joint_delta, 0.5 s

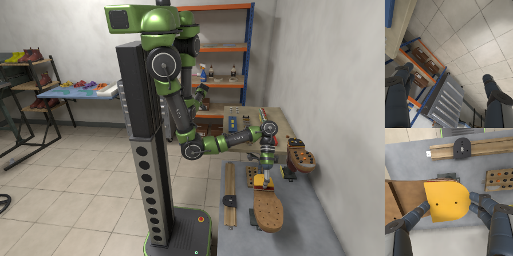R joints -14 7 98 -42 -110 -89, 495 -187 1022, 0 0 -100, 0 100 0, 71, tips 0 -44 145, 12 45 146, -12 44 146. L joints 79 -14 117 -28 -108 -33, 83 564 1004, -2 48 -88, -70 -63 -33, 126, tips 0 75 145, 12 -74 147, -12 -74 147. Torso joints 818. Base. Camera 306 -954 1703, -16 86 -48, 99 16 -3

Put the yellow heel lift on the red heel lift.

R500500491502507506485t500534491i500470495m500471495
